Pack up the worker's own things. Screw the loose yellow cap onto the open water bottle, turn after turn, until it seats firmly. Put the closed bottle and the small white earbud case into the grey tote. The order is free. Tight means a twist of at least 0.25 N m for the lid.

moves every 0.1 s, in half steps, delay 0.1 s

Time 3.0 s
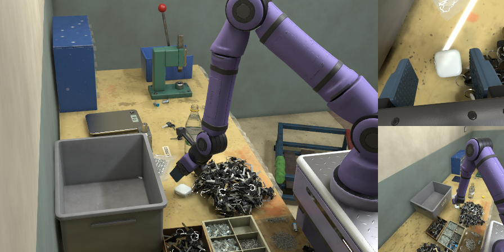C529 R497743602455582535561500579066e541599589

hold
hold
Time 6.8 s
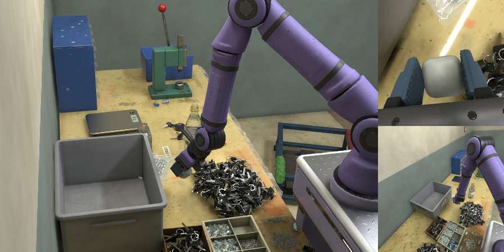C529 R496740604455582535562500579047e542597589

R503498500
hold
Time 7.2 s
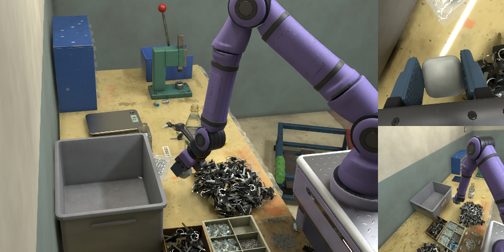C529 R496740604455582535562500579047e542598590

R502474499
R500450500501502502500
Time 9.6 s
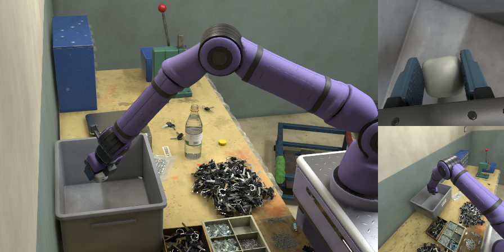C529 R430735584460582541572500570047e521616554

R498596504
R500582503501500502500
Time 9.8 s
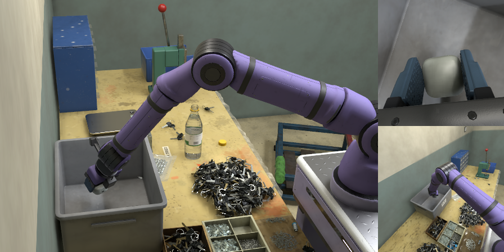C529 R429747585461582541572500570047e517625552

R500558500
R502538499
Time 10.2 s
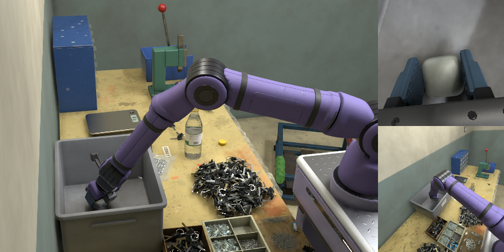C529 R429759585460582541572500569047e514637549

hold
hold
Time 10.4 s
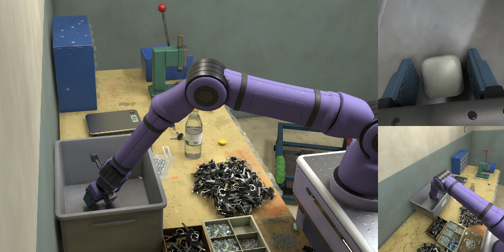C529 R429760585460582541572500569064e513638549

hold
hold
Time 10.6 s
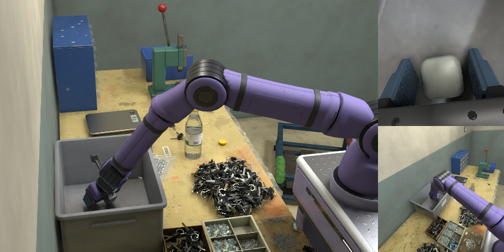C529 R429760585460582541572500569064e513638549

hold
hold
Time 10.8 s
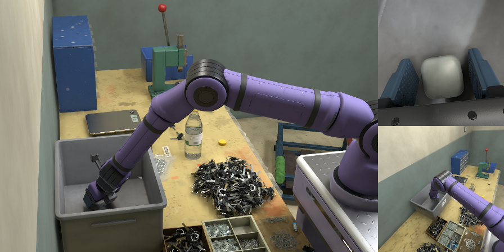C529 R429760585460582541572500569064e513638549

R506474495
R509448492
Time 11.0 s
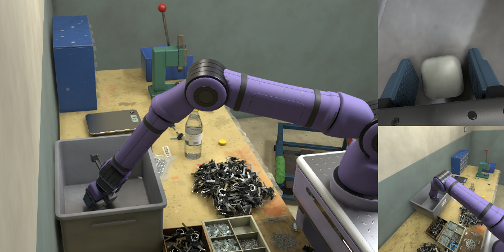C529 R429758585460582541572500569064e514636549

R511422488
R515406487499500498500
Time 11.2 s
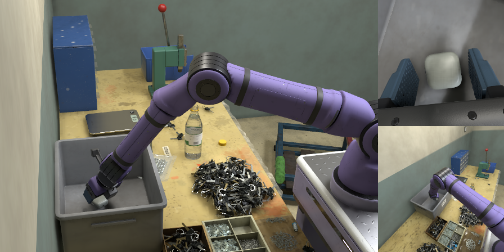C529 R430750584460582541572500569064e516629548

R518390484497502497500
R518378484496502495500
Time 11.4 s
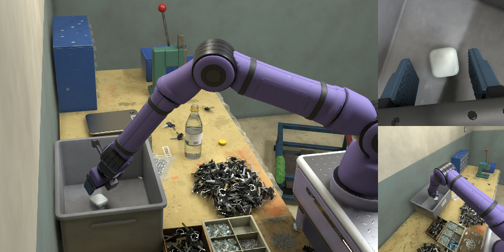C529 R431741583461582541572500569064e518624549

R520376486495502494500
R523376490492504494500
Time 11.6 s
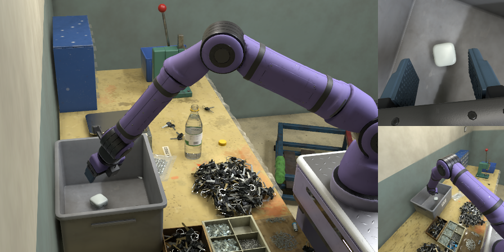C529 R433728581462584540572500569064e522613552

R539388509492504494500
R557396533495504494500
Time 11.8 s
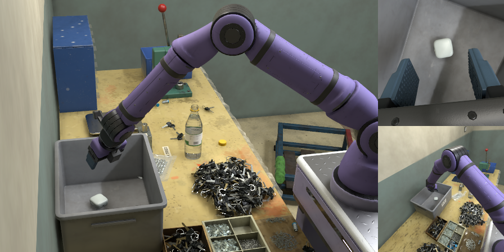C529 R437712581465586538574500568064e532598559

R572424557492506494500
R583450576489508493500
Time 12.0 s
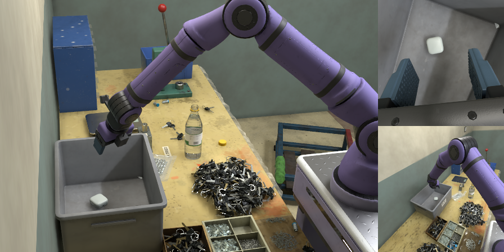C529 R445703587468587536575500566064e539590564

R588476588488508492500
R588490591488508492500
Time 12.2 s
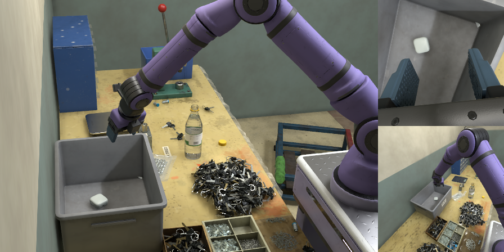C529 R452701594470589534576501565064e542587568

R589498595489510493500
R586504592491510492500
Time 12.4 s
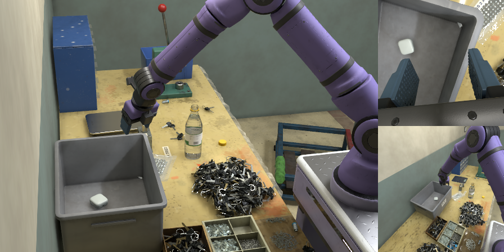C529 R464700607474592531579502561064e551582579

R585504590489508491500
R588504593488508492500
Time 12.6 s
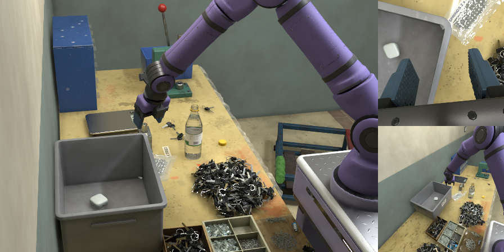C529 R473701617478594528581501559064e556581587

R585502590489508493500
R584502589489510493500
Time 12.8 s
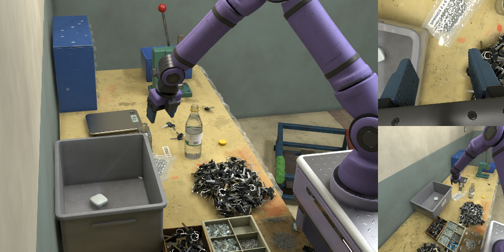C529 R480702625481595525582502557064e560581591

R585502590489510493500e562504576
R585502590489508493500
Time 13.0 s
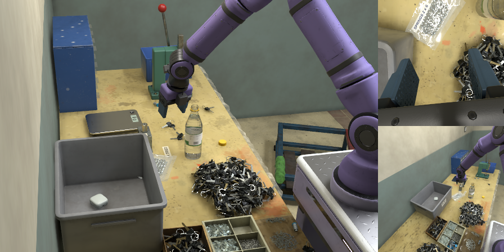C529 R489702635484596522584502554064e566581599

R588502593489508493500
R585502590489508493500
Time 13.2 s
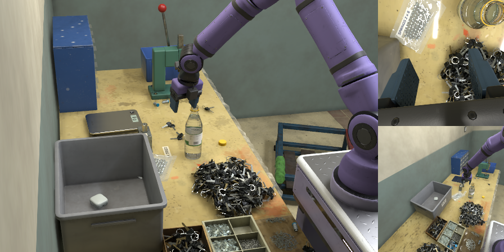C529 R498703645487597518586502551064e573581607

R588504593491510492500
R584504589491508492500
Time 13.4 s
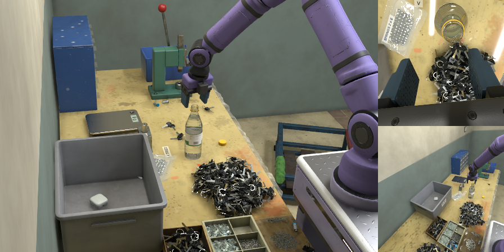C529 R508703656490598515588502548064e580582614

R587508589489508493500
R584518586489508493488
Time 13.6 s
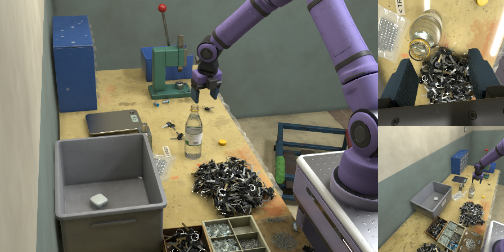C529 R517704666493599511589501545064e586584620

R577534581490508495500
R567554572490508495500
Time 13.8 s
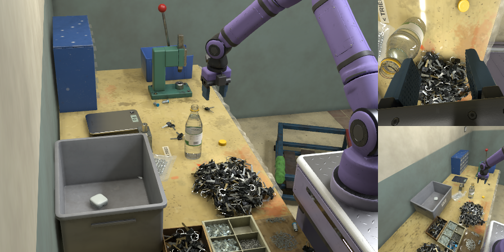C529 R526707675496600507590500543052e592588626

R551578554493508495500
R532600531495506497500
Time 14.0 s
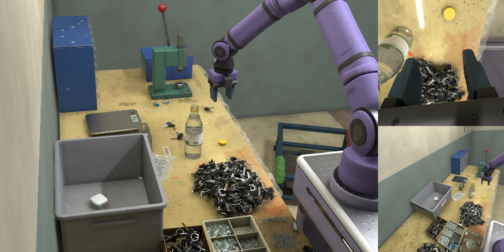C529 R533714683498600504592500540052e596593632

R515610511496506498500
R506608500497506497500
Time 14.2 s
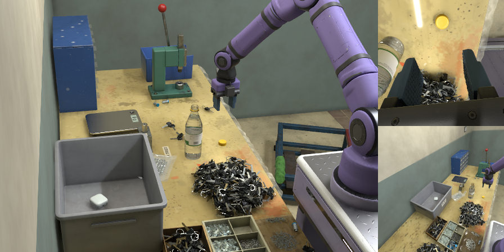C529 R535726686499600502593500538052e595601638

R502602496499504498500
R502588496
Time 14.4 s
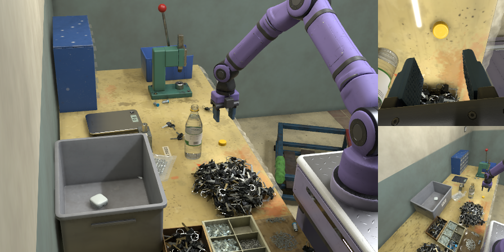C529 R535741686500600500594500535052e590613643

R503566497500500500500
R500546497
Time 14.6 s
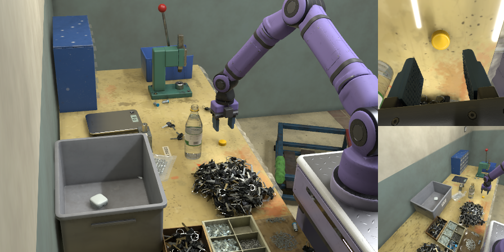C529 R535748686500600500594500535052e589616645

R502522499
hold
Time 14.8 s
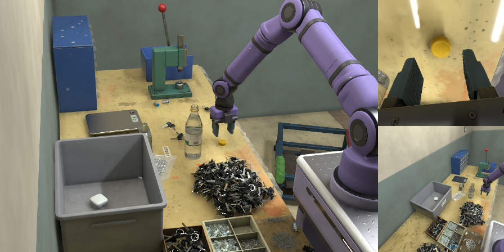C529 R535752685501600500594500535052e588621646

hold
hold
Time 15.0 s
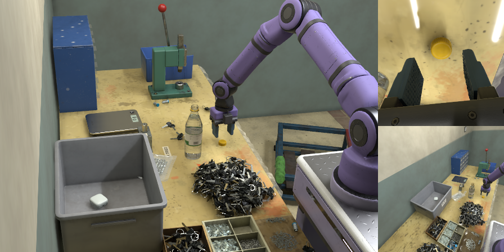C529 R535752685500600500594500535052e587621646

R502512499
R502530499
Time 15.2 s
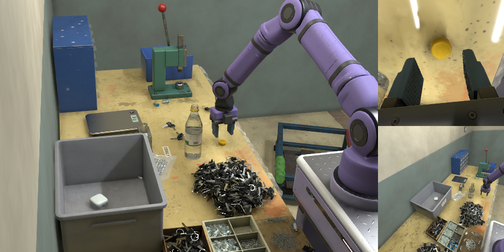C529 R535753686500600500594500535052e587622646

R503538497
R504534499
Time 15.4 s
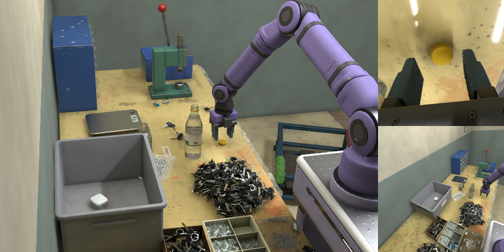C529 R535757685500600500594500535052e586624647

R503528500
R502520499
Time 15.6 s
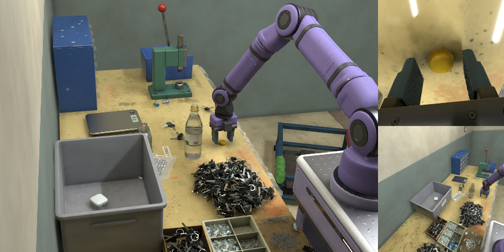C529 R535761685500600500594500535052e586627648

R502510499
hold
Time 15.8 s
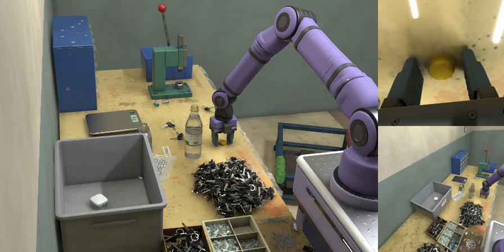C529 R535763685500600500594500535052e585629648

hold
R502496499500500500460
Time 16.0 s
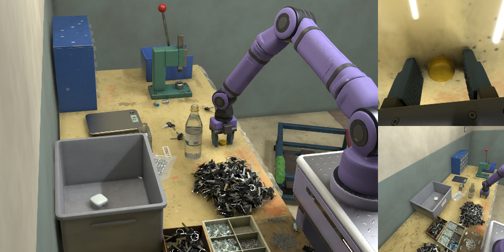C529 R535763686500600500594500535052e585629648

R502496499500500500460
R500496497500500500460
